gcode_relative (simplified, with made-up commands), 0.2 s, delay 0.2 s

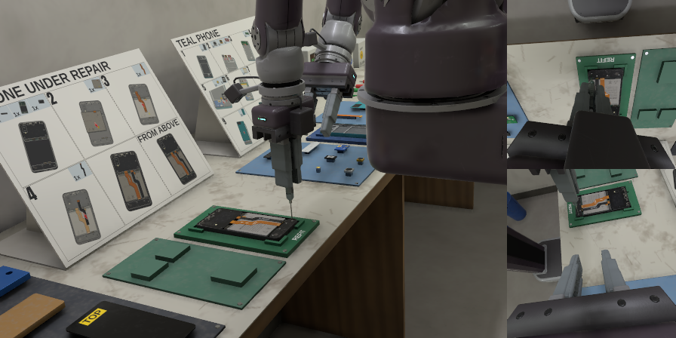R 371 -228 118, 0 67 -75, 100 1 1, 32. L 344 -60 88, 1 0 -100, 24 97 0, 12. Base. Camera -75 730 428, 49 -80 -34, -87 -49 -9

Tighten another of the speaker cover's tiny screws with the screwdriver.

T2 G91 G1 X0.3 Y-0.4 Z2.9 A-0.2 B0.1 C1.1 S0.2
